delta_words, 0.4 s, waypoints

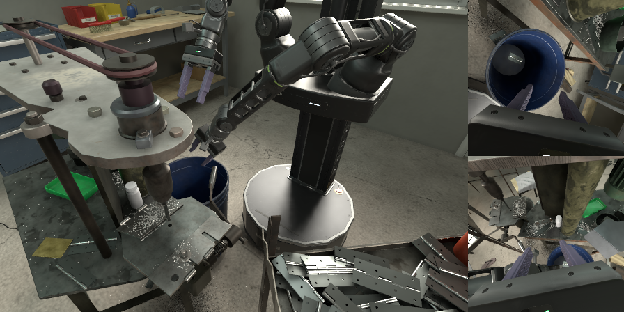R -133 315 726, -31 81 -49, -84 0 54, 66. L -142 593 797, -46 82 35, -64 -57 51, 63. Camera 1259, 0 60 80, 100 1 0

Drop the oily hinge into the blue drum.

R left 1 tipaway 0 L right 10 up 41 near 7 tipaway 0 open 4
